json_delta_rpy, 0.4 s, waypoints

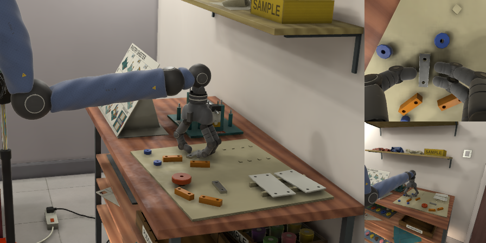R 590 -664 774, 0 0 -100, -6 -100 0, 31, tips 0 -27 159, 15 26 160, -15 26 160. Base. Camera -1007 -1558 1464, 82 49 -30, 52 -85 4

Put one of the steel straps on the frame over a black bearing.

{"arm": {"position": {"x": -0.1, "y": 0.1, "z": -0.3}, "rotation": {"roll": -0.1, "pitch": -0.1, "yaw": 0.0}, "grip": 0.14, "thumb": {"thumb_x": 0.0, "thumb_y": 4.0, "thumb_z": 0.0}, "index": {"index_x": 0.0, "index_y": -4.0, "index_z": 0.0}, "middle": {"middle_x": 0.0, "middle_y": -5.0, "middle_z": 0.0}}, "base": {"forward": 0.1, "left": 0.0, "turn_left": 0.0}}
